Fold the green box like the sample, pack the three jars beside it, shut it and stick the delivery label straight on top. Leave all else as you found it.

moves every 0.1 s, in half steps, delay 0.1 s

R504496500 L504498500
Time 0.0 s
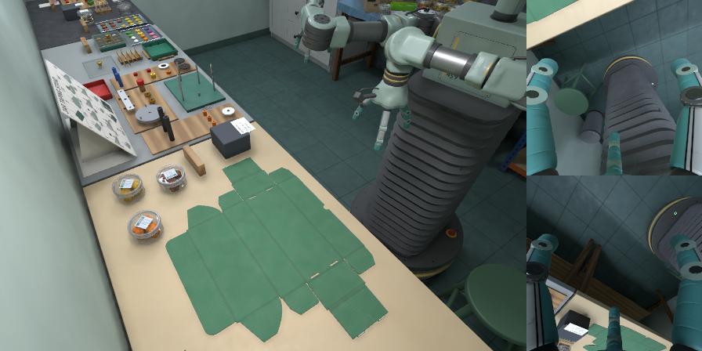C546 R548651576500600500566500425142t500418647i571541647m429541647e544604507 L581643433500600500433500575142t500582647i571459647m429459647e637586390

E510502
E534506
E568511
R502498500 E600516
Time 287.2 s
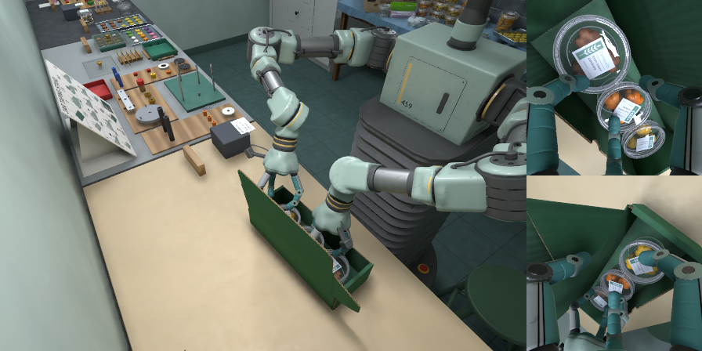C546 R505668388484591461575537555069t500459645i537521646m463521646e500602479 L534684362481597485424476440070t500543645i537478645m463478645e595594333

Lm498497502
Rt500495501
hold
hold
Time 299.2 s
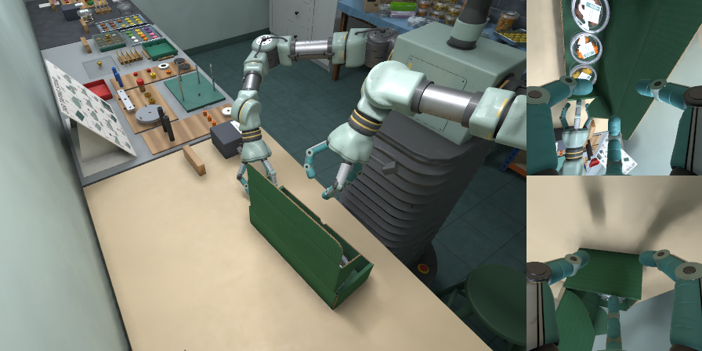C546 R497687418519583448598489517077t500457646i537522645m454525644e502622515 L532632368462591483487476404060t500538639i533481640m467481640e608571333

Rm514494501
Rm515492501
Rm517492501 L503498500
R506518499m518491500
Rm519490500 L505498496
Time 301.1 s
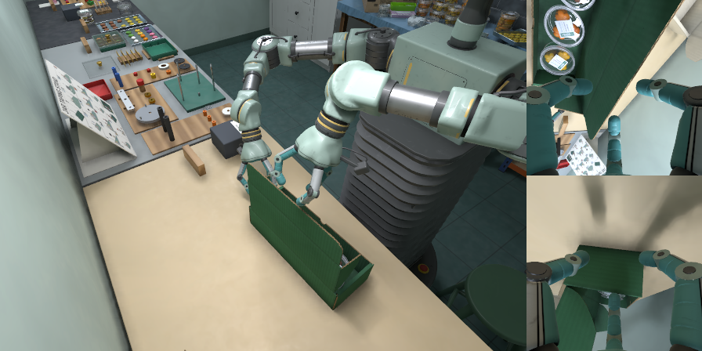C546 R497686417520582447598488518073t500457646i537522645m459524646e502623515 L512629362465591480511483402060t500538639i533481640m467481640e595574341

Rm530484493 L469546488507490497500
L487538494504496498500
Rm531484493 L498522496
Rm531484493
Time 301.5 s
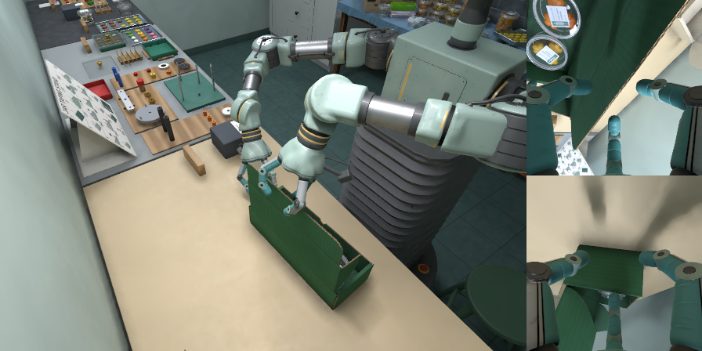C546 R497686417520582447598488518073t500457646i537522645m460523646e502623515 L508635361467593481516486402060t500538639i533481640m467481640e592578342

hold
Rm531483492
hold
Rm531483492
Rm532483491
L497500500
hold
Rm532483491
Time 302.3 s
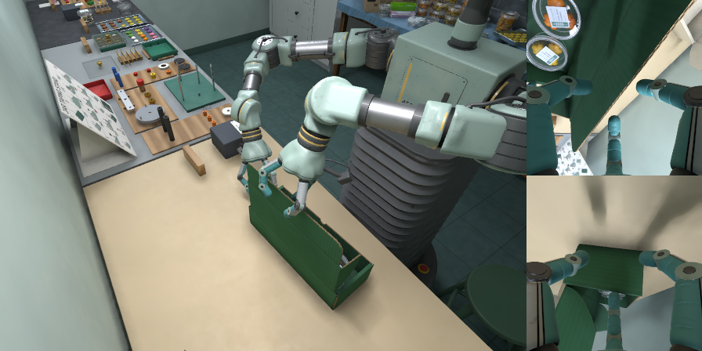C546 R497686416520582447598488518072t500457646i537522645m461523646e502623515 L509636360467593481516486402060t500538639i533481640m467481640e592578342

Rm533483491
hold
hold
L502516501498500499500t500496497i494503493m505503493
Rm533483490 L503534502497500498500t500487493i490506493m510506493
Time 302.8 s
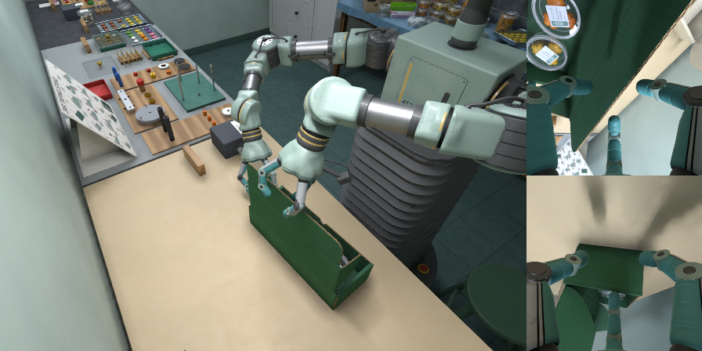C546 R497685416520582447598488518072t500457646i537522645m461522646e502623515 L508636361467593481516486402059t500538639i533481639m468481640e591578342

L502550504495500497500i490506494m510505494
L502554504495498497500i491505498m509505498
L502556504495498497500i489506499m510506499
L502554504494498498500t500499500i490506500m510506500
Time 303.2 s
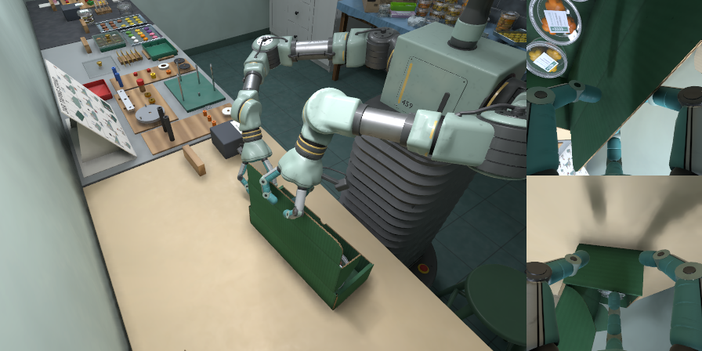C546 R497685416520582447598488518071t500457646i537522645m461522645e502623514 L509644361469593478516483403031t500525632i519489633m480489633e589582342

L498542499486500510500t500498500i496503500m505503500
L489526492478500524500t500497500i496502500m504502500
L478518482471500534500t500494500i499500500
Rm533483489 L468522475469500537500
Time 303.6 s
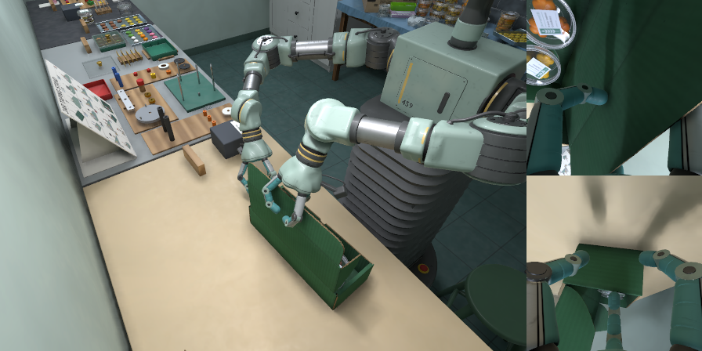C546 R497685416520582447598488518071t500457646i537522645m461522645e502623514 L508648360463588472518477404023t500523632i515491633m485492633e589584342

L460532467468500539500t500495500i499500500e490526500
L455542463468500539500t500495500i499501500e485532504
L453550462468500539500t500495500
Rm533484490 L454556465468500539500t500500499i498501499m502500499
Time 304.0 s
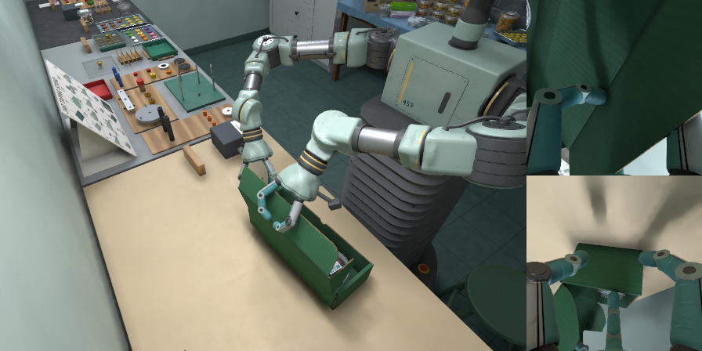C546 R498685416520582447598488518071t500457646i537522645m462521645e502623514 L502650355446573458524466409019t500518633i516491633m485493633e589586342

Rm533484490 L457556470472500537500t500495496i491505494m510505493e470542518
Rm533484490 L463558476473500535500t500489493i484509489m517509487e457502551
L472544480478502528500t500487492i484509488m517509486e455470568
L483528486t500492496i489506494m512505492e465470556
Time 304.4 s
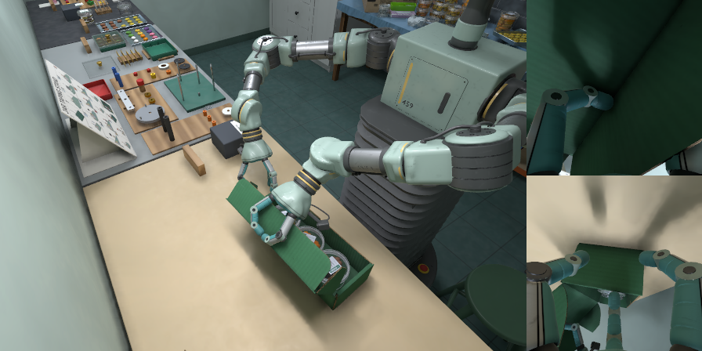C546 R497685416520582447598488518071t500457646i537522645m462522645e502623514 L495657350434555449532459415004t500512629i509496627m492498628e584591344

L491516491491500509500t500494497i492504497m510502495
Lt500495497i495502499m507500497
Lt500497498i498500500m505498498
Lt500498499i499499501m503497499
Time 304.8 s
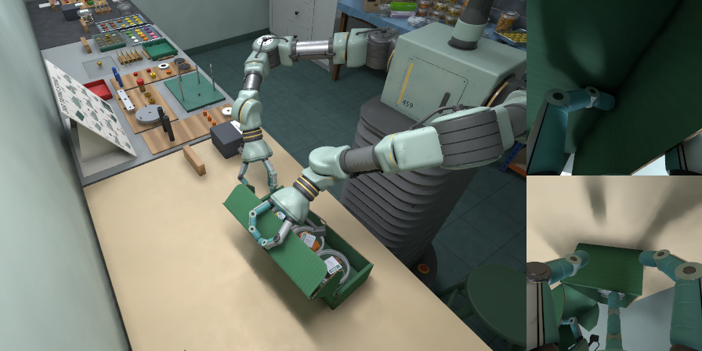C546 R498685416520582447598488518071t500457646i537522645m462521645e502623514 L494659350431550447533457416004t500513632i508496628m492500630e581586351

Rm533485490 Lt500499499i501499502m502497499
Lt500500499i502498502m501497499
Lt500501499m501497500
Li503498503
Lt500501500m500497501
Li504497503
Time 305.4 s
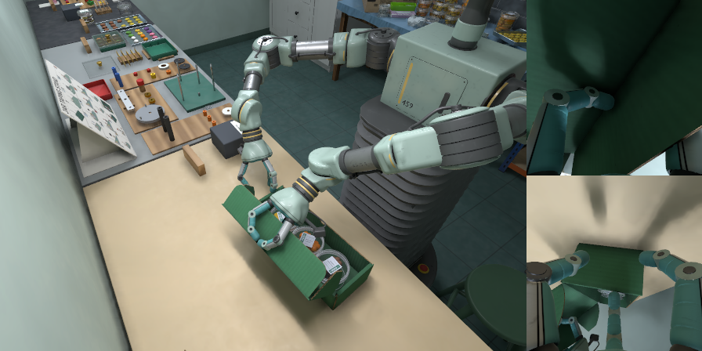C546 R497685416520582447598488518071t500457646i537522645m462522645e502623514 L493659349431550447533457416007t500515632i508496629m490498631e580586352

L503506500m500497500
L518494513501500498500t500504501i507495504m496495501e509500487
L538480526506502495500t500510501i514492504m489491501e521496473
L553466540510502490500t500515501i517490504m485489501e531486466
L561460545511502488500t500513500i516491502m487490500
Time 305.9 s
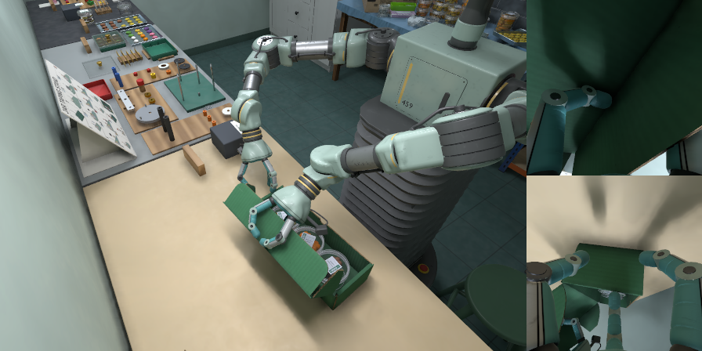C546 R497685416520582447598488518071t500457646i537522645m462522645e502623514 L496657352432552448532458415023t500522633i515491631m483492633e583585348

L563458546513500485500t500510500i513493501m490492499
L563458546514500483500t500506500i505497500m493494499
L561456545515500482500i501500500m496497500
L558454546517500480500t500500501i498501499m501501500e531448497
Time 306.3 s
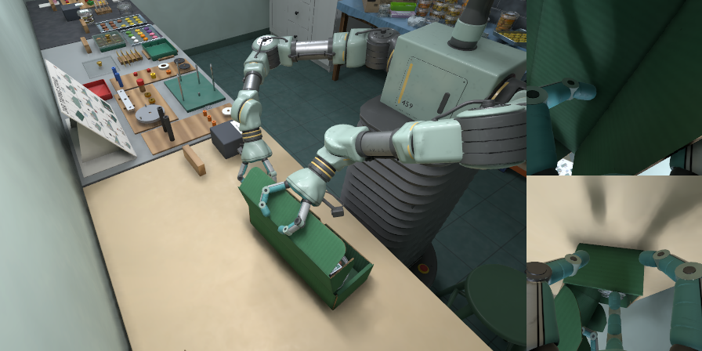C546 R497685416520582447598488518071t500457646i537522645m462522645e502623514 L505652358436560452529461413050t500533633i529484633m472483632e587580346

L552446541517500480500t500495500i495503498m507504499e533446499
Rm532483490 L542436534516502477500t500493498i492504497m510506497e534446500
L527424521516502477500t500493498i493504497e536450498
L510414510516500477500t500496498e534454500
